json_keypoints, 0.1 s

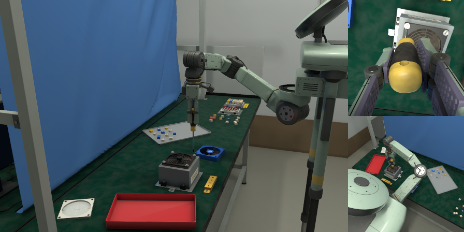R 620 220 276, 0 -1 -100, -14 99 -1, 30. Base. Camera 257 1463 712, 32 -89 -31, -94 -33 -2
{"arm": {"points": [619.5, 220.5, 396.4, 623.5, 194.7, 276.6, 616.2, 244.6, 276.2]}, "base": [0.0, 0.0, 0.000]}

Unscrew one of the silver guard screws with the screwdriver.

{"arm": {"points": [618.5, 220.1, 396.1, 611.5, 200.6, 276.2, 625.7, 239.4, 276.1]}, "base": [0.2, -0.1, 0.000]}
